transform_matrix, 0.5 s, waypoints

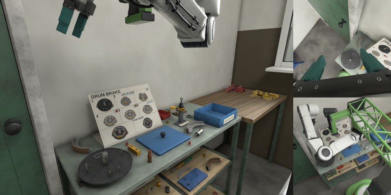R 567 375 1369, 25 39 -89, 77 -64 -7, 94. Base. Camera -69 553 1313, 75 -59 -29, -62 -78 -3
matrix: 0.592 0.767 0.247 0.567 0.662 -0.638 0.393 0.375 0.459 -0.069 -0.886 1.369; gripper: 0.094
base: 0.000 0.000 0.000

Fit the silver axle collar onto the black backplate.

matrix: 0.592 0.767 0.248 0.567 0.663 -0.638 0.392 0.375 0.459 -0.068 -0.886 1.369
base: 0.008 -0.001 -0.003
